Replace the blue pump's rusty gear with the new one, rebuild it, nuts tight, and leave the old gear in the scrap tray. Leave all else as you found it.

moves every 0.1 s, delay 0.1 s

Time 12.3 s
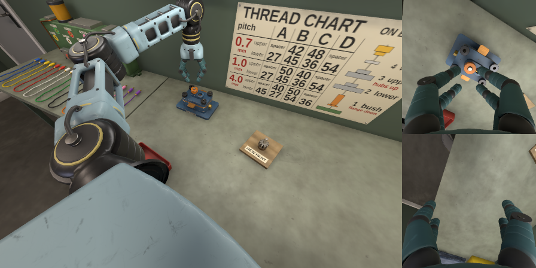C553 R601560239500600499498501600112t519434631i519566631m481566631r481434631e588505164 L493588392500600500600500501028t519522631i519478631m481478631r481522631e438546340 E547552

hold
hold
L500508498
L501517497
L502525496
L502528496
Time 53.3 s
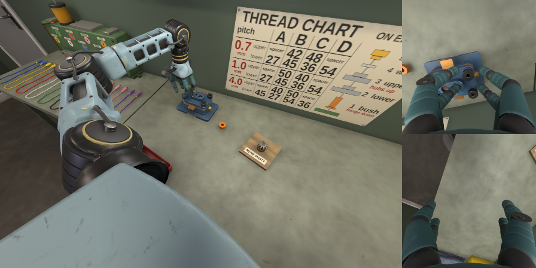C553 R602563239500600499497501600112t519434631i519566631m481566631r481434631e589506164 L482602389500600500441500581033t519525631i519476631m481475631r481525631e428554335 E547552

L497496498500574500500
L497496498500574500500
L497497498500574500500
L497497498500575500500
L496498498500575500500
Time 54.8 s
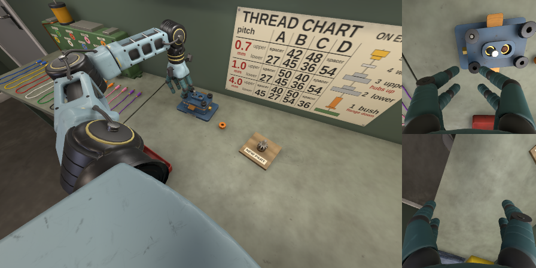C553 R602563239500600499497501600112t519434631i519566631m481566631r481434631e589506164 L478603388500600500567500426033t519525631i519476631m481475631r481525631e425553333 E547552

L499513498500553500500
L499515498500532500500t500495500i500506500m500505500r500495500
hold
L500506499t500495500i500506500m500505500r500495500
Lt500495500i500506500m500505500r500495500
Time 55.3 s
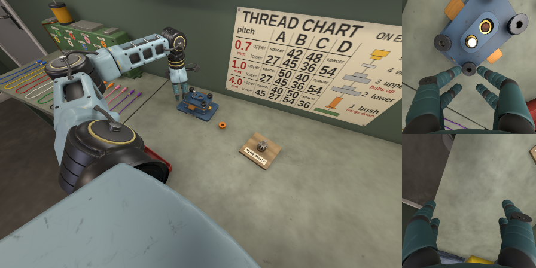C553 R602563239500600499497501600112t519434631i519566631m481566631r481434631e589506164 L478608388500600500526500404024t519520631i519480632m481479631r481521631e425553333 E547552

Lt500499500i500501500m500505500r500495500
Lm500505500r500495500
Lm500505500r500495500
Li500501499m500505500r500495500
Lm500505500r500495500
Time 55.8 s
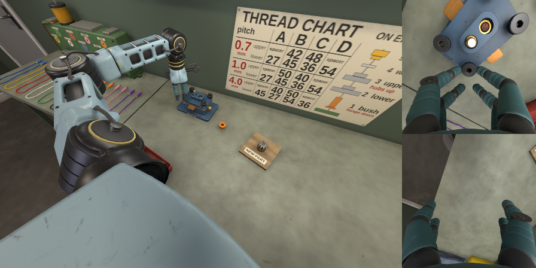C553 R602563239500600499497501600112t519434631i519566631m481566631r481434631e589506164 L478608388500600500526500403024t519520631i519480632m481487631r481513631e425553333 E547552

Lm500505500r500495500
Lm500505500r500495500
Lm500505500r500495500
Lm500505500r500495500
Lt500494498i500508497m500505497r500494497
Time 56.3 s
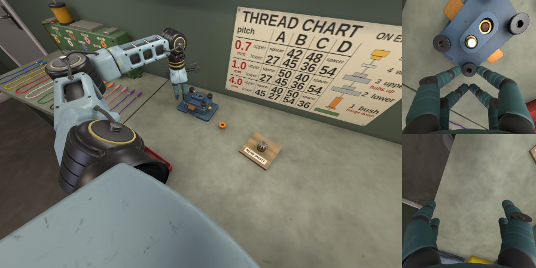C553 R602563239500600499497501600112t519434631i519566631m481566631r481434631e589506164 L478608388500600500526500403024t519520631i519480631m481493631r481507631e425553333 E547552

Lt500490496i500515495m500512493r500488493
Lt500486495i500521492m500517490r500482490
L500499498500498500500
L500499497500489500500r500484491
L501499495500477500500
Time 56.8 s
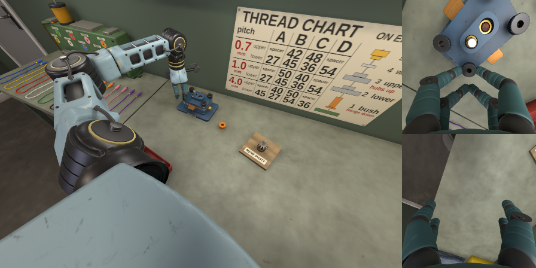C553 R602563239500600499497501600112t519434631i519566631m481566631r481434631e589506164 L478608388500600500529500404020t519518631i519482631m481494630r481505630e425553333 E547552

L502499494501468500500
L503499493501464500500
L503499494500462500500
L504499494500462500500
L504499494500462500500
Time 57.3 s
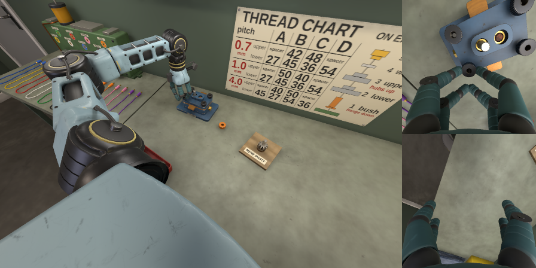C553 R602563239500600499497501600112t519434631i519566631m481566631r481434631e589506164 L479608386500600500569500427020t519518631i519482631m481494630r481505630e424553333 E547552

L505498495500464500500
L503497496500473500500
L502495497
hold
hold
